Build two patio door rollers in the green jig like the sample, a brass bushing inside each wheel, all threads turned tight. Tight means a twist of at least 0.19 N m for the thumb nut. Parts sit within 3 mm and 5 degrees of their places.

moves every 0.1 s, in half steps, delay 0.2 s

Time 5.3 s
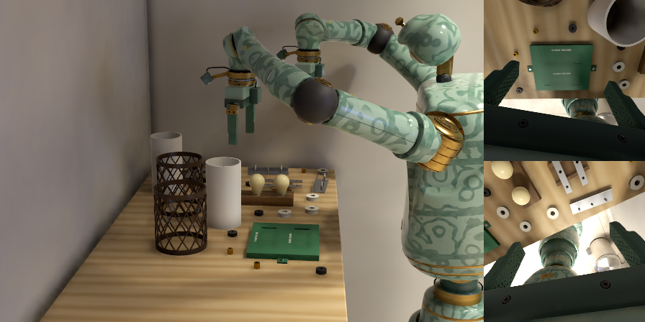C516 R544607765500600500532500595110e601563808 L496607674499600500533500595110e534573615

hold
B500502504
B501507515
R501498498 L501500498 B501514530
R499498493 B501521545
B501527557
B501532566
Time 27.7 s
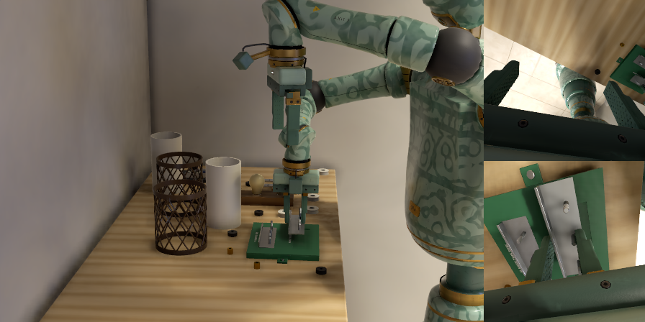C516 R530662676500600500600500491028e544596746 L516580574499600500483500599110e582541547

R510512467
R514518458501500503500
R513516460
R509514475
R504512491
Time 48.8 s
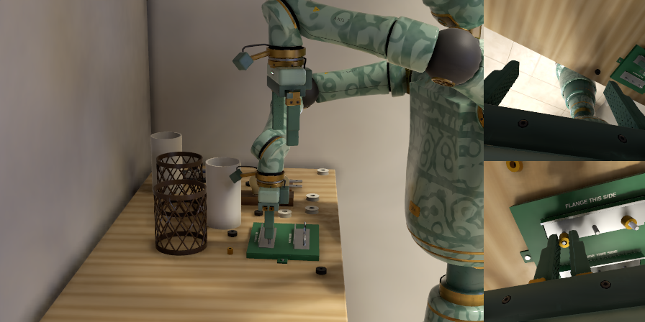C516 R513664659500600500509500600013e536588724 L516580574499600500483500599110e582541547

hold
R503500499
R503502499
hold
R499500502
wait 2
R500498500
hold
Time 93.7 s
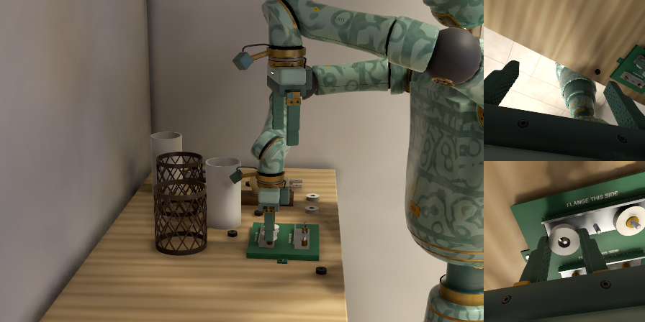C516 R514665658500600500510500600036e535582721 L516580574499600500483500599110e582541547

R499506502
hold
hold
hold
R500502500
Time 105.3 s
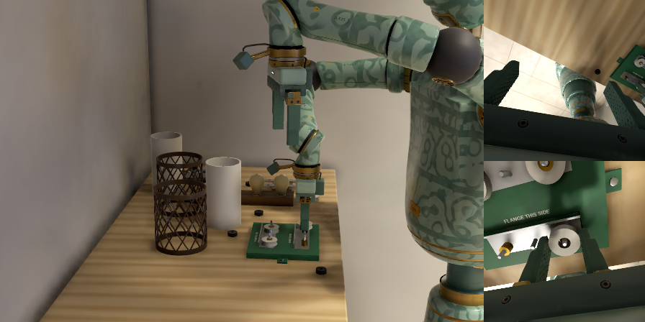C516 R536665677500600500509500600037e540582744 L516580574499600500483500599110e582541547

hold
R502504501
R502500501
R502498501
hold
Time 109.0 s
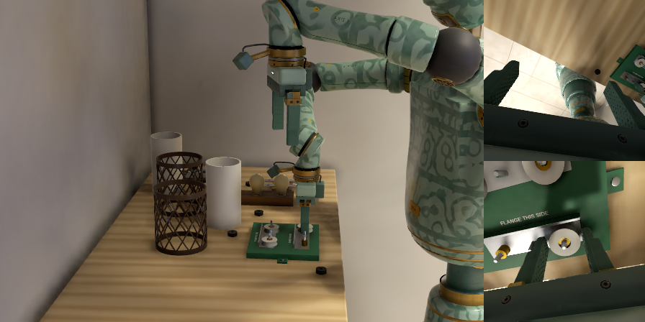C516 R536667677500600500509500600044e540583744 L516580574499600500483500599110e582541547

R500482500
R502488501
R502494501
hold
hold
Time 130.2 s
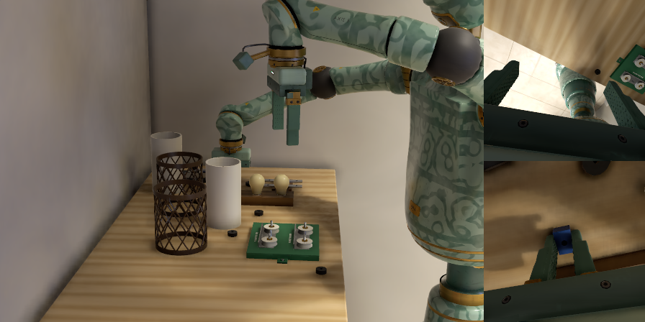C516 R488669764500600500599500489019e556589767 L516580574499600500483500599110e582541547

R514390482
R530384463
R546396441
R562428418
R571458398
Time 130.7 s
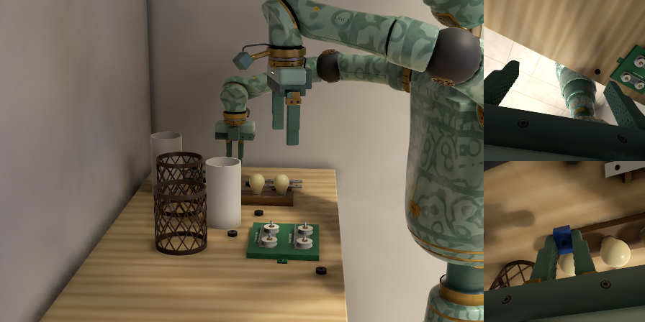C516 R495643755499600501599501489019e563577776 L516580574499600500483500599110e582541547

R571478385498500499500
R564486380
R556492374
R547496370
R538500366
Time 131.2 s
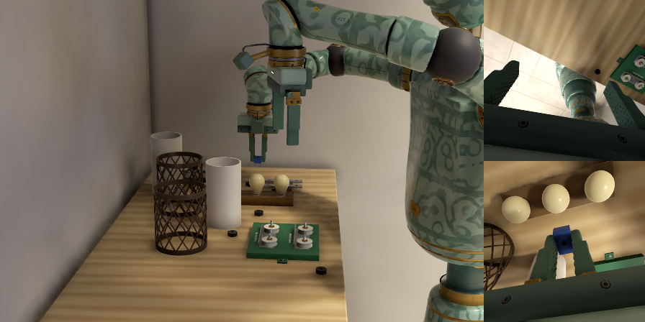C516 R510639729499600501599501489019e564575777 L516580574499600500483500599110e582541547

R529504364498498499500
R519508364
R510512364
R500520367
R491532371
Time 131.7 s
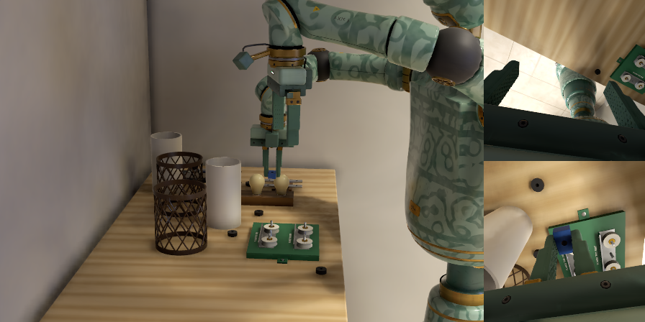C516 R517640691500600501600500490019e548577759 L516580574499600500483500599110e582541547

R489560390
R492582415
R496582450
R498564479
R499536497
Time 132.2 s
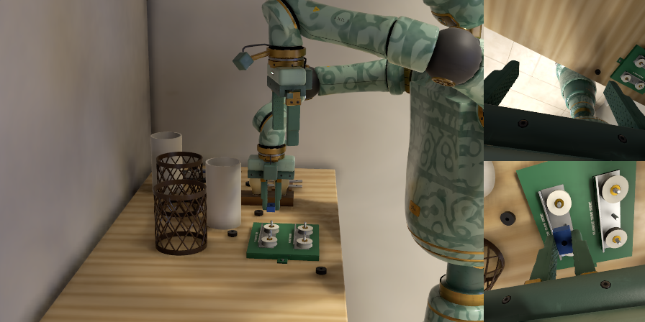C516 R515657669500600500599500490019e538587736 L516580574499600500483500599110e582541547

hold
R502500501
hold
hold
R500500500500498500500
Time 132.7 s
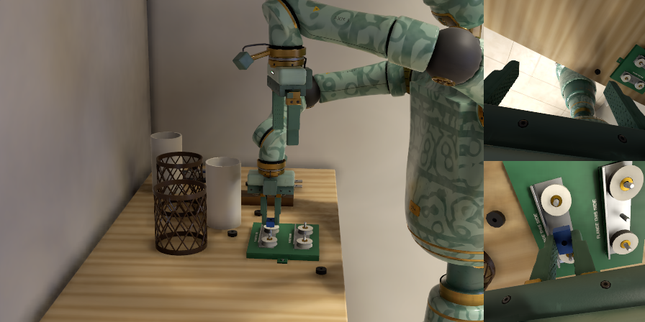C516 R515660669500600500600500490019e539590736 L516580574499600500483500599110e582541547

R500502500
R500506500
R502510501
R502512501
R502512501
R500510500
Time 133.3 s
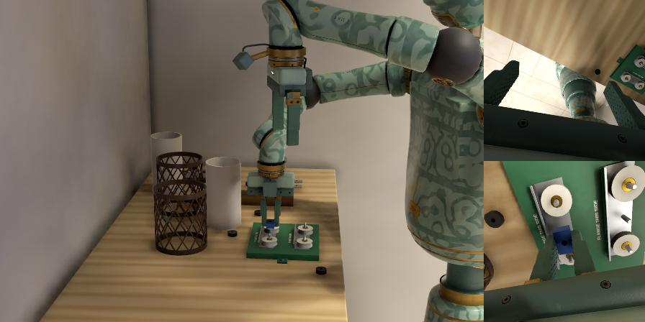C516 R514662669500600500600500491019e539591735 L516580574499600500483500599110e582541547

R501506498
R501506498
R502506501
R502506501
R500506500
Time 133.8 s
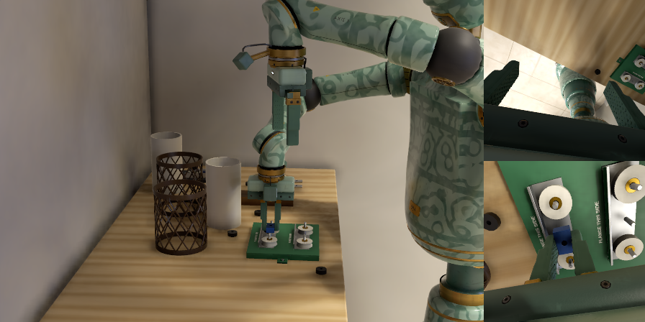C516 R514664669500600500600500491019e539592735 L516580574499600500483500599110e582541547

R500506500
R500506500
R502508501
R502510501
R502510501
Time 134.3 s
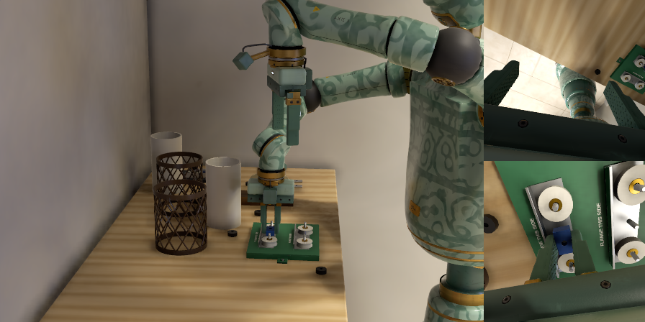C516 R514666669500600500600500491019e539594734 L516580574499600500483500599110e582541547

R502508501
hold
R500502500
hold
hold
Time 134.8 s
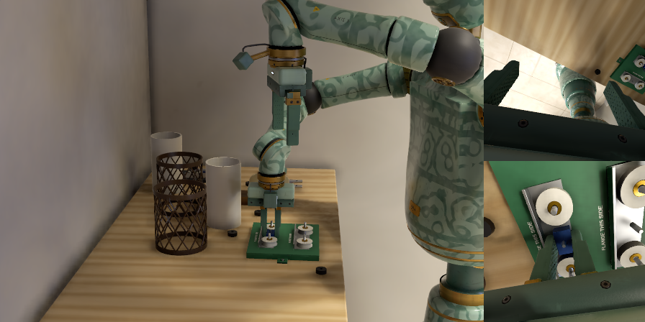C516 R514668669500600500600500491019e539595734 L516580574499600500483500599110e582541547

R500500500500500500510
R500500500500500500504
hold
hold
R502488501
R502468501
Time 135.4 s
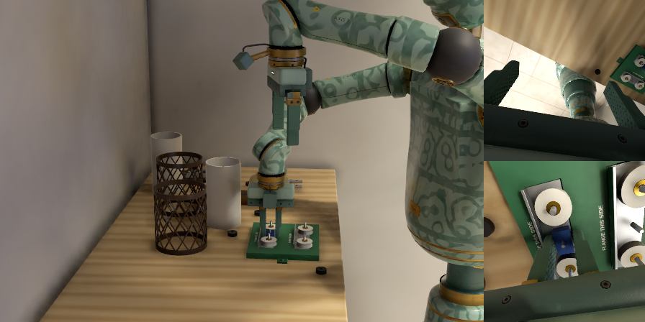C516 R514668669500600500600500491023e539595734 L516580574499600500483500599110e582541547

R500438504500504500513
R498404514500508500500
R494392539500518500500
R490406572500528500500
R487432604501536498500
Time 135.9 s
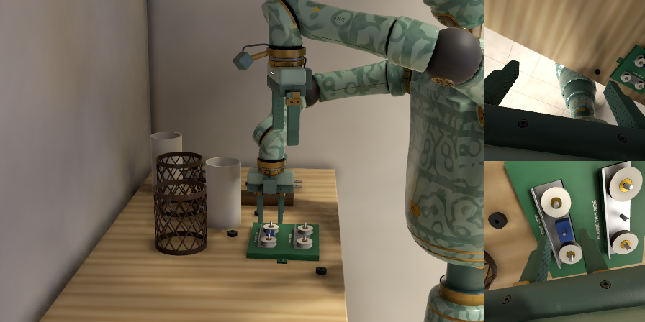C516 R514653671500600500599500487036e539585740 L516580574499600500483500599110e582541547

R485456622501542498500
R489476633501546498500
R494486633500548500500
R500490633502552501500
R505494633503554499500
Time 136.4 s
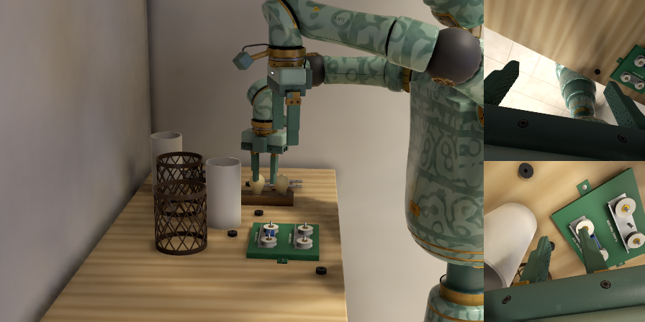C516 R511640699500600500588500453036e551578763 L516580574499600500483500599110e582541547

R511496634501556498500
R513498633500556500500
R520502633502556501500
R523504631502554501500
R528506628503554499500
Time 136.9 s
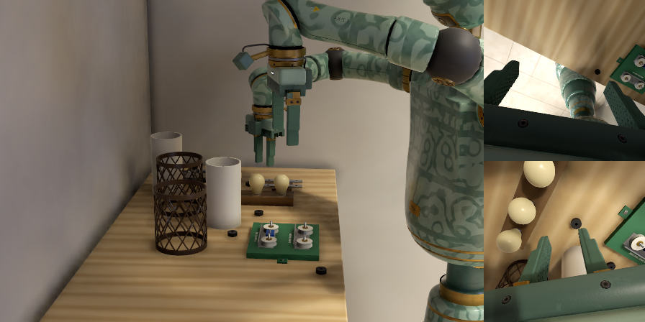C516 R513639734500600499556499417036e571578781 L516580574499600500483500599110e582541547

R535508629501552498500
R539514624500548500500
R544524622502544501500
R542544608502538501500
R535572590502532501500
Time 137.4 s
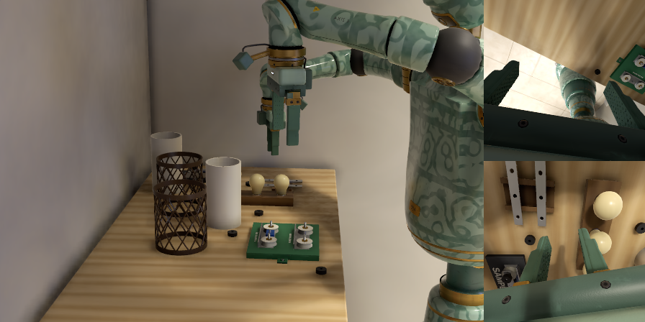C516 R521642767500600499512499401036e591576790 L516580574499600500483500599110e582541547

R525582561500524500500
R513568530500512500500
R505544509
R502520501502500501500
hold
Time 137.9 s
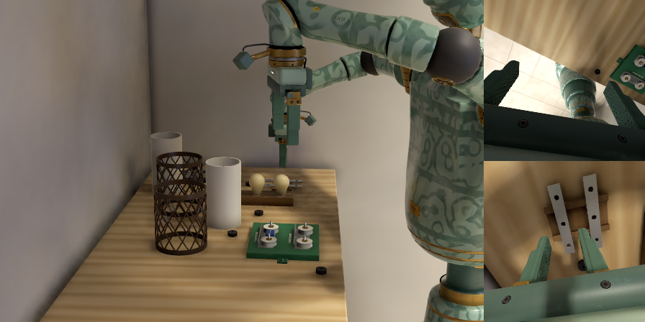C516 R527659784500600499491499400036e594577791 L516580574499600500483500599110e582541547

hold
R500524500
R500546500
R501548498
R501532498
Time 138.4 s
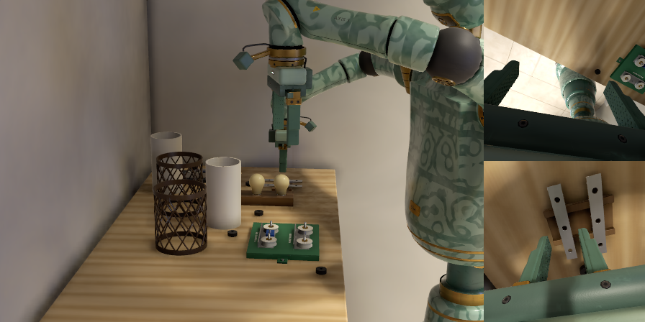C516 R527663784500600500491500400036e593578791 L516580574499600500483500599110e582541547

R501518498
R501508498500500500473
hold
R502500501
hold
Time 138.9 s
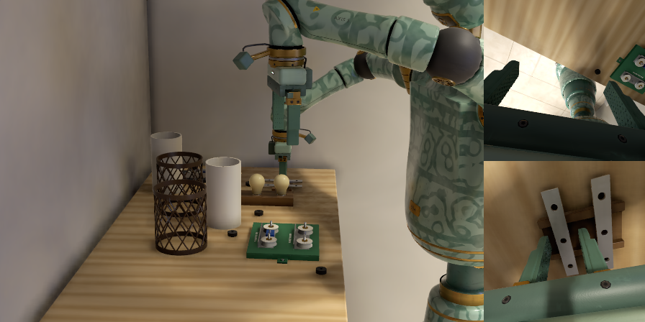C516 R527670784500600500491500400020e591580790 L516580574499600500483500599110e582541547

R502496501
R500478500
R499454497500498500500
R502418486500494500500
R504392471500492500500
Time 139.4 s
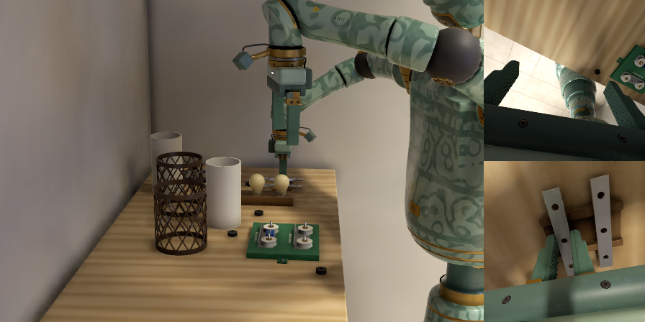C516 R527665784500600500491500400018e592579791 L516580574499600500483500599110e582541547

R509402440500490500500
R511432411499488497500
R513462386499484497500
R516482369498482499500
R519494362500482500500
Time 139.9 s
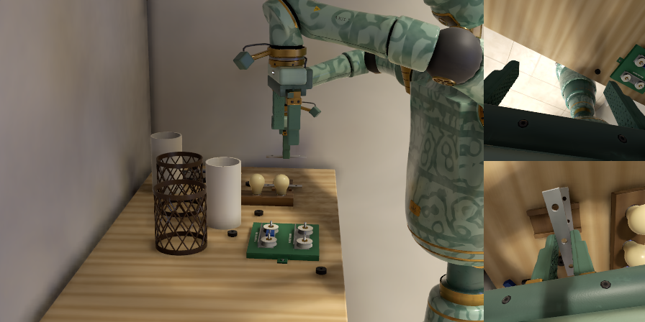C516 R530645766500600500501500400018e596576792 L516580574499600500483500599110e582541547

R520498360500482500500
R520504360498484499500e424512473
R519512364498484499500e417510465
R516524374498486499500e414516458
R517538392498490499500e422526454
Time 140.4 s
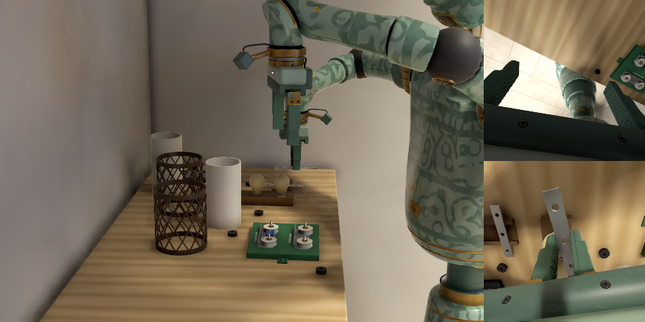C516 R535646731500600501516501401018e580579786 L516580574499600500483500599110e582540547

R512544429497494501500
R506544466
R502528490
hold
hold
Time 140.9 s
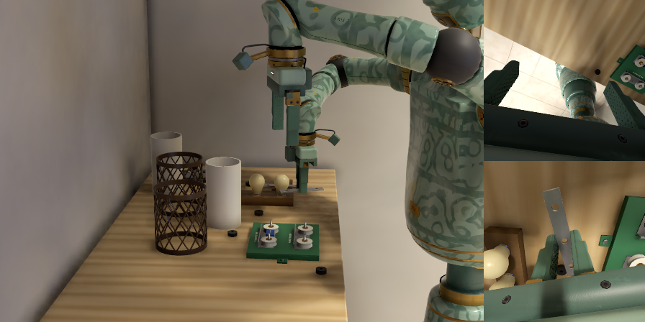C516 R537656715500600500521500402018e568584779 L516580574499600500483500599110e582541547

hold
B499498503
B496493513
B492486528
B489478543
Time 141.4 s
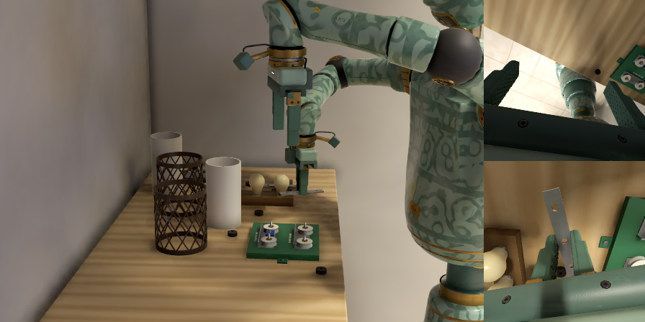C516 R536656714500600500524500403018e567584779 L519581573499600500481500598110e584541547

B486471556
B483465566
B481462572
B481460576
B481461575
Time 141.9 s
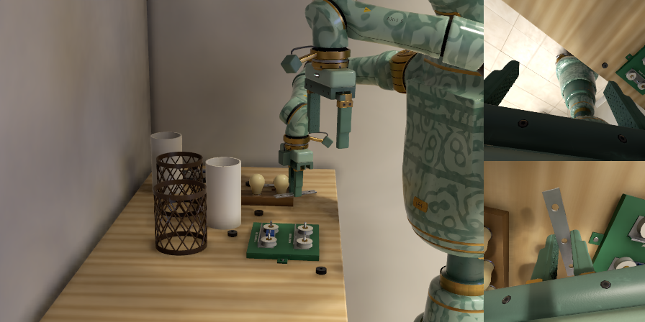C516 R531656710500600500542500409018e547584779 L542580568499600500462500593110e612541556

B482462572
B483465566
B486470557
B488477545
B492485531
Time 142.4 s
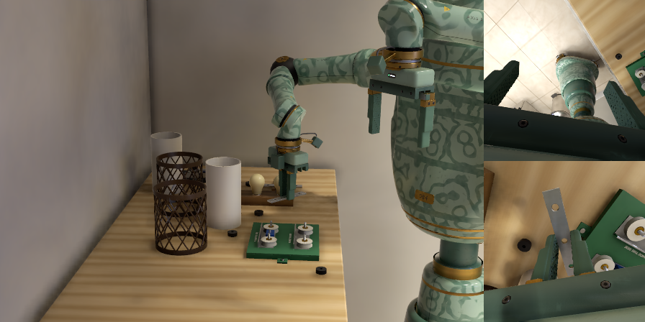C516 R526656704500600500563500422018e525584774 L571580569499600499441500580110e642541574

B496493515
hold
hold
hold
R502498501
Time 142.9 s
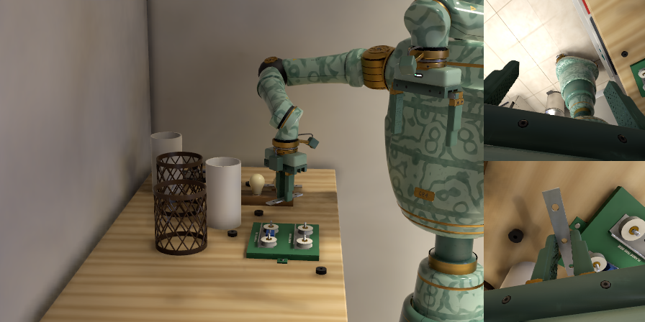C516 R525656702500600500568500426018e520584772 L578580569499600500436500577110e649541579

hold
hold
R497498483500496500500
R494498464500486500500
R488500433500464500500
